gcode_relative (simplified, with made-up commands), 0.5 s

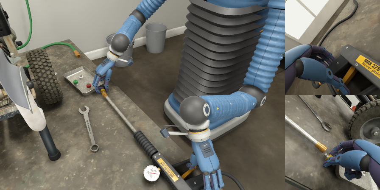R 695 -102 17, 0 2 -100, 100 0 0, 14, tips 24 51 142, 23 93 142, 6 67 139, -8 29 61. L 633 489 29, 0 0 -100, -14 -99 0, 77, tips 15 4 142, 23 -88 142, 6 -88 142, -10 -88 137. Camera 945 675 676, -38 -64 -67, -86 51 -1

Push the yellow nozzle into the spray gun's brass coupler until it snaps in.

T1 G91 G1 X0.9 Y2.7 Z-0.1 A-2.8 B0.0 C-5.8 S15.5
T1 M100 (middle) 0.0 2.5 2.1
T2 G91 G1 X0.2 Y0.1 Z-0.3 A0.0 B0.0 C0.0 S76.9
